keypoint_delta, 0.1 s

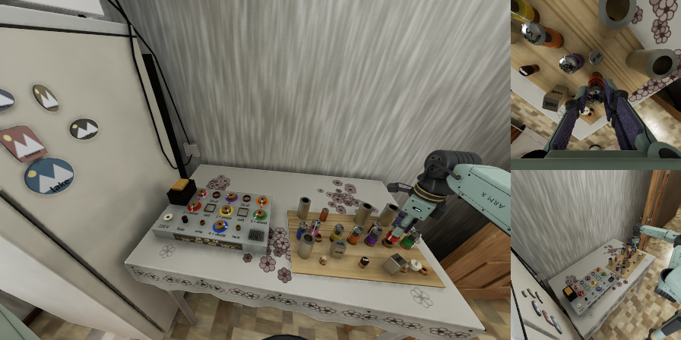R 464 469 338, 0 100 0, 77 0 63, 27. Base. Head 24 35. Camera 568, 0 58 82, 100 0 0

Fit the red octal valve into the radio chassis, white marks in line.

R500460500508500505492500495 B500500500
